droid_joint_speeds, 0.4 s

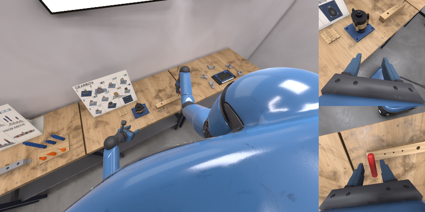R joints 29 30 67 0 -98 -28, 543 -479 121, -1 0 -100, 2 100 0, 46. L joints -20 -18 120 22 -68 145, 394 20 136, 39 -52 -76, -80 -60 0, 60. Torso joints 831. Base. Camera 90 -31 881, 45 -24 -86, -47 -88 0

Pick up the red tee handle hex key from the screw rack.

[0.00, 0.03, -0.42, 0.00, 0.39, 0.01, 0.51, 0.00, 0.00, 0.00, 0.00, 0.00, 0.00, 0.36, 0.000, 0.000, 0.000, 0.000]
